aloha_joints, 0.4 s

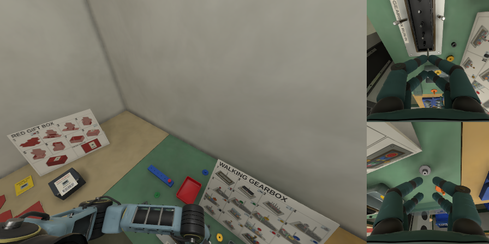R joints 53 92 -122 114 -102 33 -26, 128 -374 53, -22 22 -95, -70 -72 -1, 17, tips 19 -17 131, 19 17 131, -19 17 131, -19 -17 131. L joints 21 21 -79 118 -149 91 55, 193 -35 125, -10 -18 -98, 87 -49 0, 0, tips 19 8 131, 19 -8 131, -19 -6 131, -19 6 131. Torso joints 830. Base. Camera 134 14 779, 74 15 -65, 20 -98 0
[0.358, 0.358, -1.383, 2.056, -2.598, 1.586, 0.957, 0.00, 0.019, 0.008, 0.131, 0.019, -0.008, 0.131, -0.019, -0.006, 0.131, -0.019, 0.006, 0.131, 0.918, 1.603, -2.138, 1.989, -1.787, 0.580, -0.447, 0.15, 0.019, -0.017, 0.131, 0.019, 0.017, 0.131, -0.019, 0.017, 0.131, -0.019, -0.017, 0.131, 0.830, 0.000, 0.000, 0.000]

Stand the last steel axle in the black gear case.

[0.345, 0.341, -1.419, 1.984, -2.615, 1.521, 0.916, 0.00, 0.019, 0.005, 0.130, 0.019, -0.003, 0.129, -0.019, -0.002, 0.128, -0.019, 0.001, 0.129, 0.918, 1.603, -2.138, 1.989, -1.786, 0.579, -0.448, 0.16, 0.019, -0.017, 0.131, 0.019, 0.017, 0.131, -0.019, 0.017, 0.131, -0.019, -0.017, 0.131, 0.830, 0.000, 0.000, 0.000]
